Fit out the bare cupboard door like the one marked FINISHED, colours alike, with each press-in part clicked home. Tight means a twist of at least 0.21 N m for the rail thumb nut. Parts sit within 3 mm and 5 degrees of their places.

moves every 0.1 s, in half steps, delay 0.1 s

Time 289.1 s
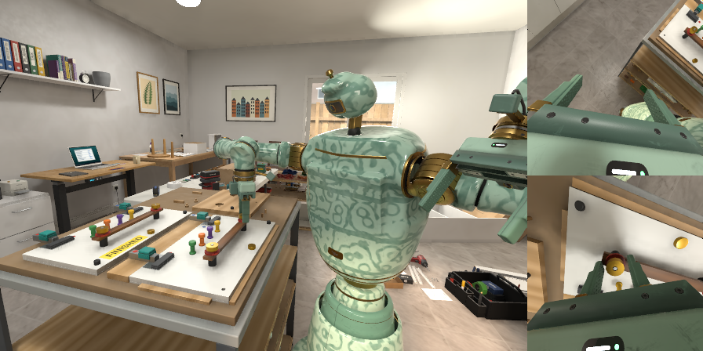C511 R485577444502600499537499407042e458526513 L568534336443581487478500597110e655536341

R502498499500386500500
R503498501500386500500
R501500502500388500500
R500500500500388500500
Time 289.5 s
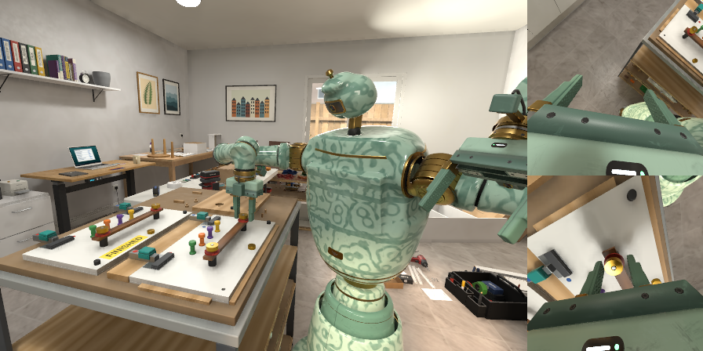C511 R485577444502600499593498464042e458533512 L568534336443581487478500597110e655536341

R500500500500386500500
R502500499500394500500
R502500499500430500500
R500500500500470500500
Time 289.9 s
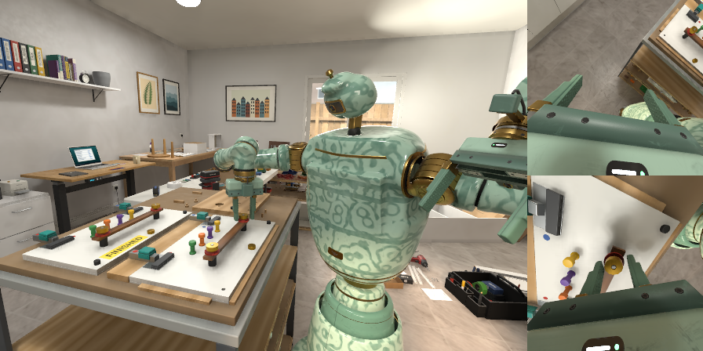C511 R485577444502600499592499539042e458539510 L568534336443581487478500597110e655536341

hold
hold
hold
R501498502500502500460
R501498502500500500460
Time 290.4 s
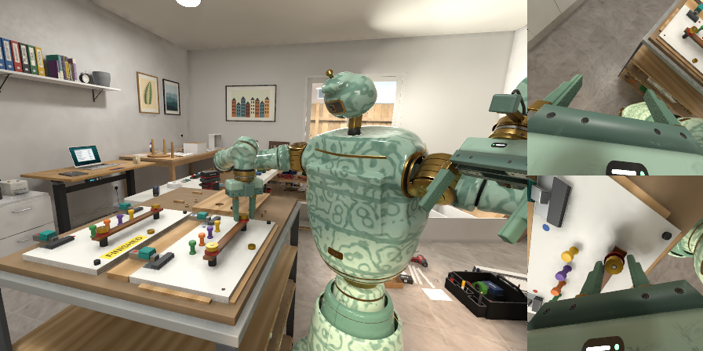C511 R485577444502600499589499545042e458540510 L568534336443581487478500597110e655536341

R501498502500500500463
hold
R503500501500524500500e500498500
R504500502500568500500
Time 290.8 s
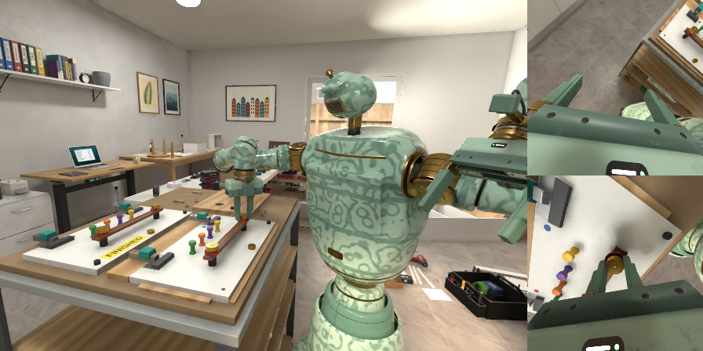C511 R485577444502600499589499545028e458540510 L568534336443581487478500597110e655536341

R504500502500602500500
R504500502500616500500
R504500502500616500500
R505500504500616500500
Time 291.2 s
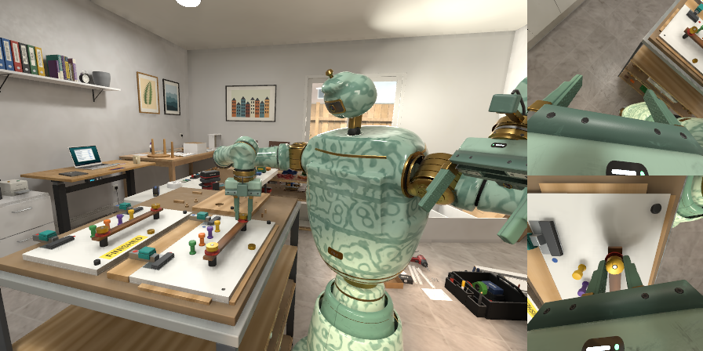C511 R484577444502600499599498485028e458535511 L568534336443581487478500597110e655536341

R506500503500616500500
R506500503499616498500
R506500503499616498500
R506500503500616500500
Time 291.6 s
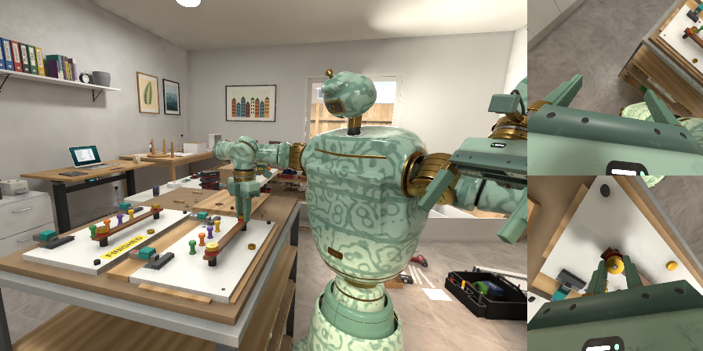C511 R484577444502600499556498417028e458528513 L568534336443581487478500597110e655536341

R506500503500614500500
R508500502500616500500
R507500500499616498500
R507500500499616498500
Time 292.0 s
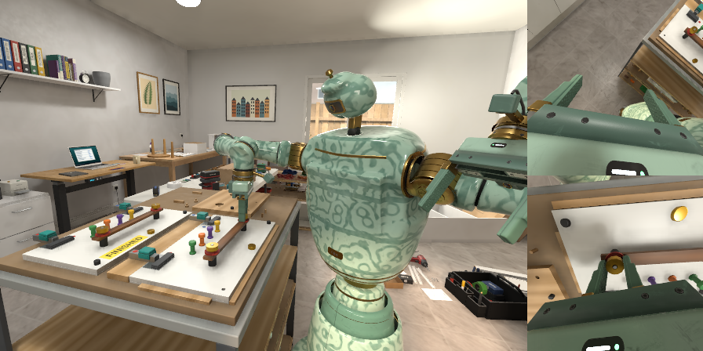C511 R484577444501600499478499402028e459521513 L568534336443581487478500597110e655536341

R507500500499616498500
R507500500500616500500
R505500501500616500500
R505500501500616500500
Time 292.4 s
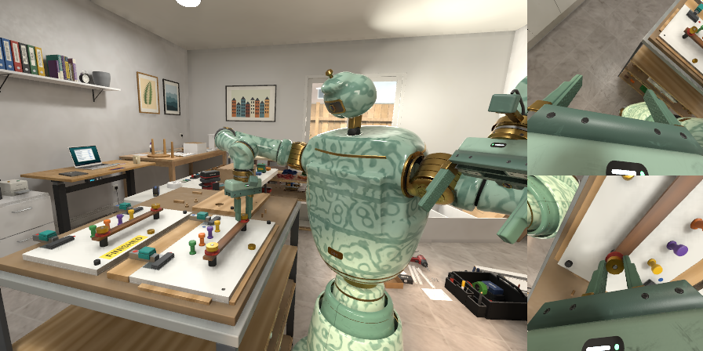C511 R484577444502600499414501449028e460515513 L568534336443581487478500597110e655536341

R505500501500618500500
R505500501500618500500
R505500501500618500500
R505500501500616500500
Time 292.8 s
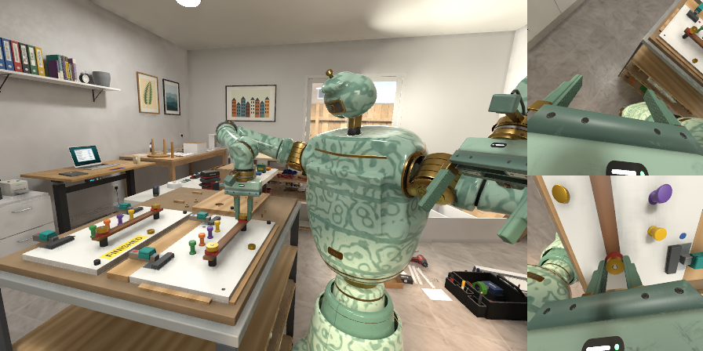C511 R484577444502600499404502529028e462509513 L568534336443581487478500597110e655536341

R505500501502592499500
R505500501502546499500
hold
hold
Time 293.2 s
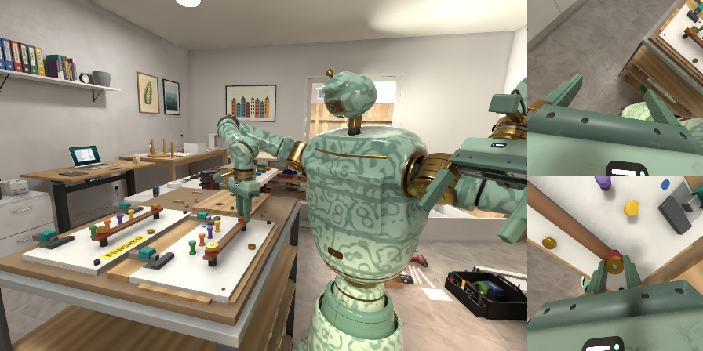C511 R485577444502600499438502579028e463504512 L568534336443581487478500597110e655536341

R503500501500538500500
R503500501500568500500
R503500501500554500500
hold
